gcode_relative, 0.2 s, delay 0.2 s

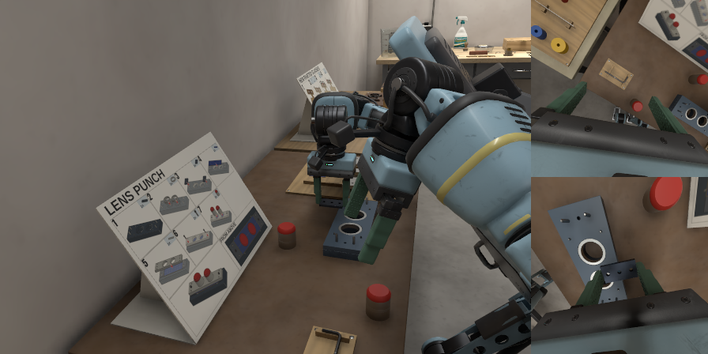R 435 -160 81, 0 -1 -100, 94 -34 0, 57. L 449 255 246, 34 -1 -94, -1 -100 1, 110. Base. Camera 554 757 556, 4 -92 -40, -100 -2 -7

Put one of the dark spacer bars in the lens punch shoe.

T1 G91 G1 X-5.8 Y40.8 Z-2.5 A0.0 B0.0 C0.0 S47.5
